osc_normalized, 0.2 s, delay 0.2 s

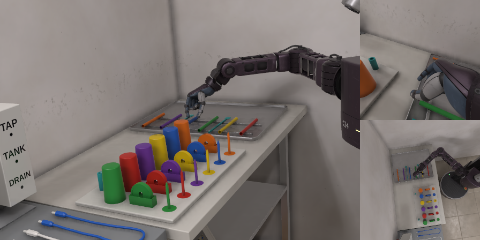R 442 -495 84, 33 39 -86, 76 -65 0, 16, tips 13 20 105, 13 60 106, 5 37 62, -9 34 55, -18 33 50. Base. Camera 772 1078 555, -17 -94 -29, -98 20 -9

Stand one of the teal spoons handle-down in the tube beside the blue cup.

[0.007, -0.272, -0.057, -0.055, 0.044, 0.003, 0.69, 0.000, 0.009, 0.002, 0.000, 0.000, 0.000, 0.000, 0.000, 0.000, 0.000, 0.000, 0.000, 0.000, 0.000, 0.000, 0.000, 0.000, 0.000]
